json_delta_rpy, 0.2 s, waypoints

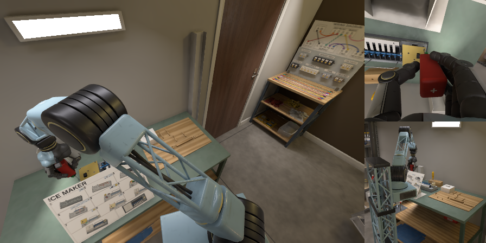R 516 679 246, -3 8 -100, -43 90 8, 36, tips 0 -24 175, 30 19 177, 0 36 179, -30 19 176. Base. Camera 20 184 928, 71 -17 -69, -24 -97 0

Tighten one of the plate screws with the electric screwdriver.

{"arm": {"position": {"x": 0.0, "y": -1.5, "z": -4.3}, "rotation": {"roll": 0.2, "pitch": 0.2, "yaw": -0.4}, "grip": 0.14, "thumb": {"thumb_x": 0.0, "thumb_y": 8.0, "thumb_z": -2.0}, "index": {"index_x": 0.0, "index_y": 3.2, "index_z": 1.2}, "middle": {"middle_x": 0.0, "middle_y": -21.0, "middle_z": -5.5}, "ring": {"ring_x": 0.0, "ring_y": 2.5, "ring_z": 0.6}}}
